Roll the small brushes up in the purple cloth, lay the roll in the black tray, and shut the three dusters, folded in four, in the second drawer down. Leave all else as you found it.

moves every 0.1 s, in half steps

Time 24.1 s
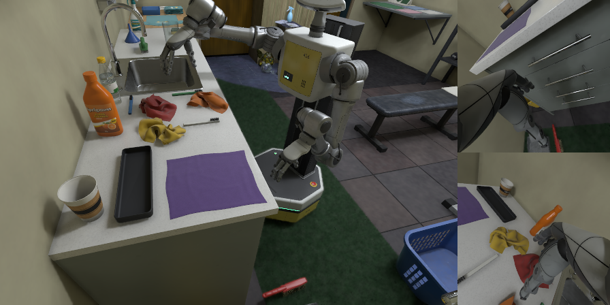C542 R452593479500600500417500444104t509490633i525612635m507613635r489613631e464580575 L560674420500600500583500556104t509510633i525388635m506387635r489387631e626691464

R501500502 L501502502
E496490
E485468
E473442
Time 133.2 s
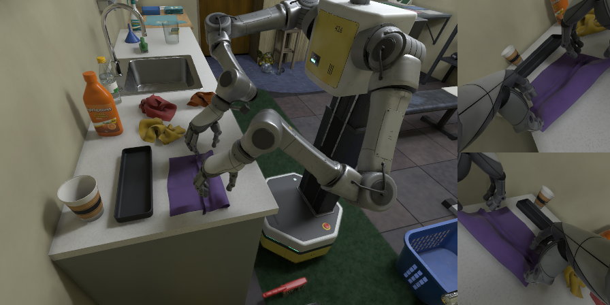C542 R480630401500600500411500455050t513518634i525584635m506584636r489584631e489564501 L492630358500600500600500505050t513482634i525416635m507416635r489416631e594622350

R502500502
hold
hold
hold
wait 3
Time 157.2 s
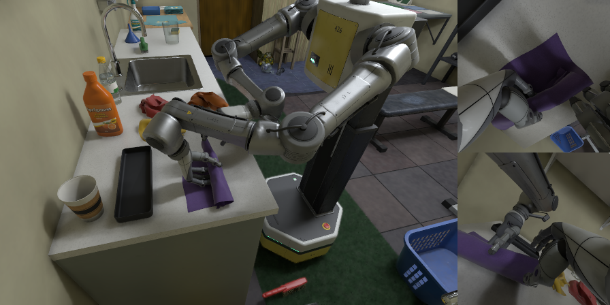C542 R488623402445582485421443477062t512512634i525590635m506590636r489590631e497586494 L489637382589540523539408510012t515469634i525442636m507440635r489432630e542587361

R481536472e515508472 Lt501488497
R476542479500500500500e509504485 Lt501488497
R472544485e508508491 Lt501488497
R478540490e505506495 Lt501488497
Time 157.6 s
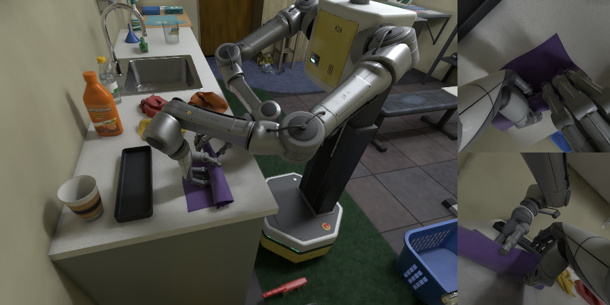C542 R483631396444582486421442479062t512512634i525590635m506590636r489590631e501589490 L489637382589540523539408510012t515469634i525442636m507440635r489432630e542587361

R483530493 Lt501488497
R491516496 Lt501488497
Lt501488497
Lt501488497
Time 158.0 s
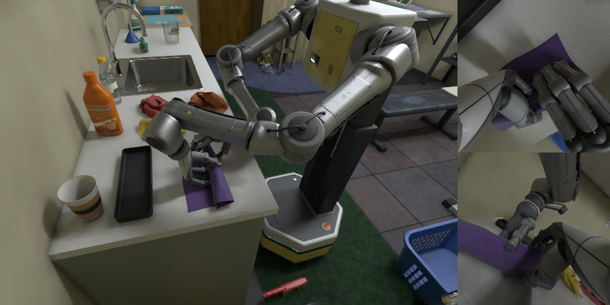C542 R480635395444582486421443479062t512512634i525590635m506590636r489590631e501590489 L489637382589540523539408510012t515469634i525442636m507440635r489432630e542587361

Lt501488497
Lt501488497
Lt501488497
R501500504 Lt501490498r500499500
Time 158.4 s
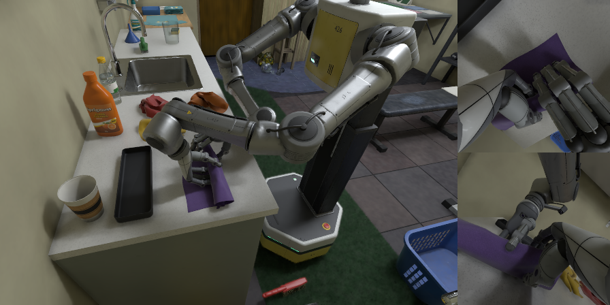C542 R480635395444582485421443479062t512512634i525590635m506590636r489590631e501590490 L489637382589540523539408510012t515469634i525442636m507440635r489432630e542587361

Lt501490498i498507498
Lt501490498
Lt501489498
Lt501489497i499508497
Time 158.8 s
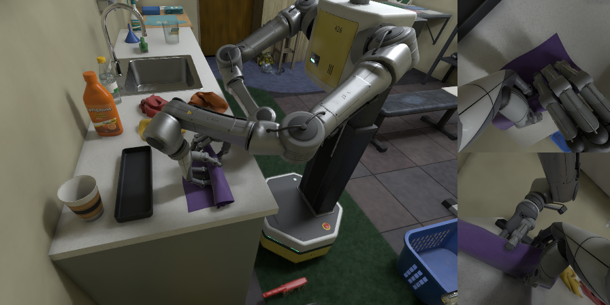C542 R480635395444582485421443479062t512512634i525590635m506590636r489590631e501590490 L489637382589540523539408510013t515470634i525442636m507440634r489431631e542587361

Lt501488497
Rt501504500i500497500m500497500r500497500 Lt501488497
Rt501505500i500495500m500495500r500495500 Lt501488498
Rt501505500i500495500m500495500r500495500 Lt501488498
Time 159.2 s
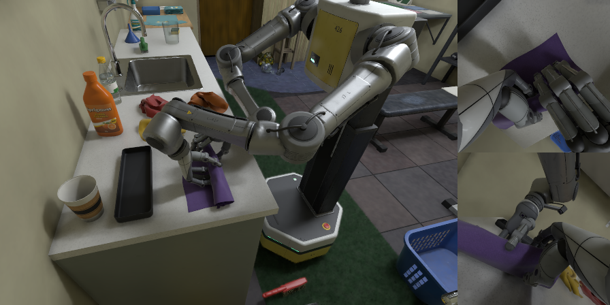C542 R480635395444582485421443479056t513515634i525587635m506587636r489588631e501590490 L489637382589540523539408510012t515470634i526443636m507440634r489431631e542587361

Rt501504500i500495500m500494500r500495500 Lt501488497
Rt501504500i500495500m500494500r500495500 Lt501488497i498508497m500503499
Rt501504500i500495500m500494500r500495500 Lt501488497
Rt501504500i500495500m500494500r500495500 Lt501488497i497509497
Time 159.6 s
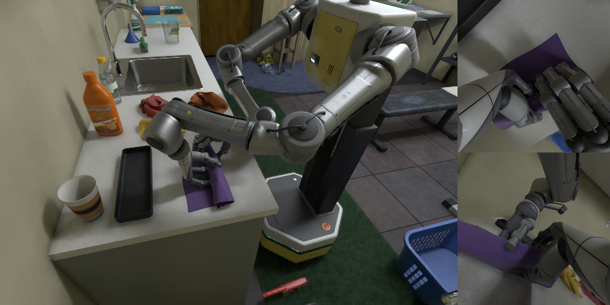C542 R480635395444582485421443479044t514520634i525581635m506580636r489581631e501590490 L489637382589540523539408510012t515470634i526443636m507440635r489431631e542587361

Rt501504500i500495500m500494500r500495500 Lt501487497
Rt501504500i500495500m500494500r500495500 Lt501487497
Rt501504500i500495500m500494500r500495500 Lt501487497
Rt501504500i500495500m500494500r500495500 Lt501487497
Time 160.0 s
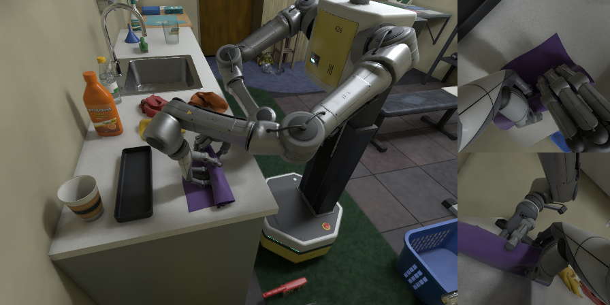C542 R480635395444582485421443479033t514524634i525575635m506572636r489575631e501590490 L489637382589540523539408510012t515470635i525442636m507441634r489431631e542587361

Rt501504500i500495500m500494500r500495500 Lt501487497
Rt501504500i500495500m500494500r500495500 Lt501487497
Rt501504500i500495500m500494500r500495500 Lt501487497
Rt501504500i500495500m500494499r500495500 Lt501487497
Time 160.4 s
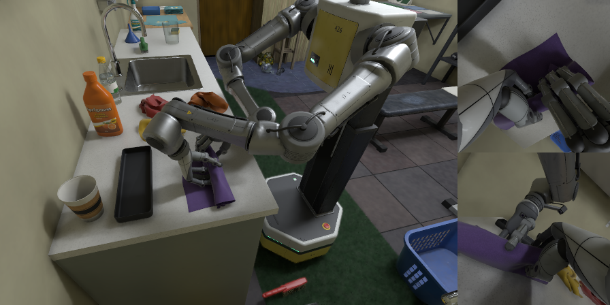C542 R480635395444582485421443479021t515529634i525568636m506565636r489569631e501590490 L489637382589540523539408510012t515470635i525442636m507441634r489431631e542587361

Rt501504500i500494500m500494499r500495500 Lt501487497
Rt501504500i500494500m500495500r500495500 Lt501487497
Rt501504500i500494500m500496500r500495500 Lt501487497
Rt501505500i500494500m500495500r500495500 Lt501487497
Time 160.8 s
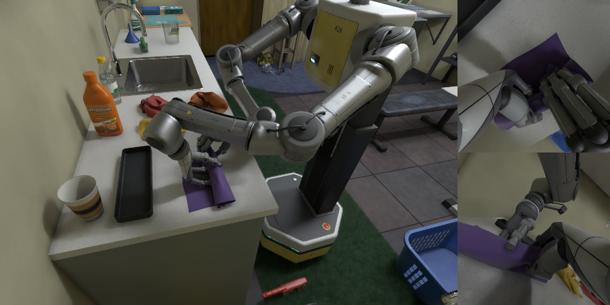C542 R480635395444582485421443479010t516533634i525561636m506558635r489562632e501590490 L489637382589540523539408510012t515470635i525442636m507441634r489431631e542587361

Rt501505500i500494500m500495500r500495500 Lt501486497
Rt501505500i500498500m501495500r500494500 Lt501486497
Rt500503500i499496499m501500500r500494500 Lt501486497i498509497
Rt501508498i498492498m500499499r500494500 Lt501485496i498510497m499503499
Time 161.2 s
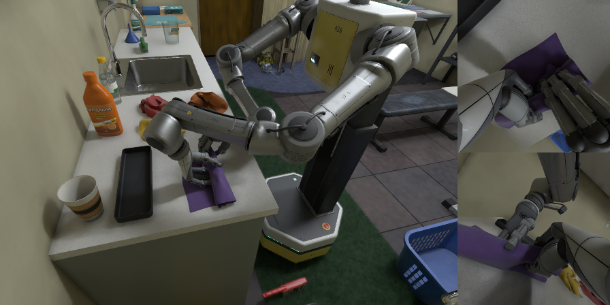C542 R480635395444582485421442479004t516536635i526559637m507553635r489555632e501590490 L490637382589540523539408510012t515470635i525443636m507441634r489431631e542587361

Rt501513497i498490497m499497499 Lt501485496
Rt501514496i498489496m499496498 Lt501487497i499509497
Rt501514496 Lt501490498i499507498m500502500r500499501
Rt501514496i498489496m500498499 Lt501490498
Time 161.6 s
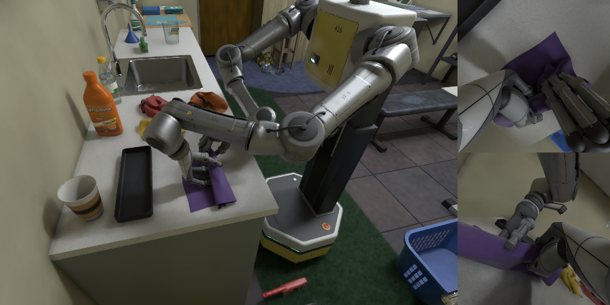C542 R480635395444582485421442479001t516537635i526557636m506551634r489551632e501590490 L490637382589540523539408510013t515471635i526443637m506441635r489431631e542587361

Rt501513496 Lt501489498
Rt501513496 Lt501490498r500501500
Rt501513496 Lt501488497i498508497
Rt501513496 Lt502487497i498509497m500502499
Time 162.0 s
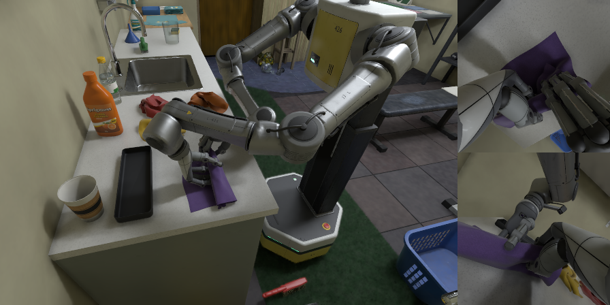C542 R480635395444582485421442479001t516537634i526557636m506551634r489551632e501590490 L490637382589540523539408510014t515472635i525443637m506441635r489431631e542587361

Rt501513496 Lt502486497r500501500
Rt501513496 Lt502485497i498509497m500503499
Rt501513496 Lt502484496i498510496r500502500
Rt501513496 Lt502483496i498511496
